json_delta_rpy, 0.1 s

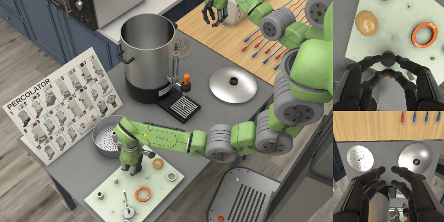R 494 -369 270, 0 0 -100, -97 26 0, 12, tips 19 -14 146, 18 14 147, -18 14 147, -18 -14 146. L 522 317 55, 1 0 -100, -19 98 0, 28, tips 19 21 146, 18 -23 146, -18 -4 146, -18 6 145. Base. Camera 137 813 1256, 26 -53 -81, -89 -45 1

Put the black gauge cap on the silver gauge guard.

{"left": {"position": {"x": 1.0, "y": -12.7, "z": 17.5}, "rotation": {"roll": 0.0, "pitch": -0.1, "yaw": 3.7}, "grip": 0.10}}
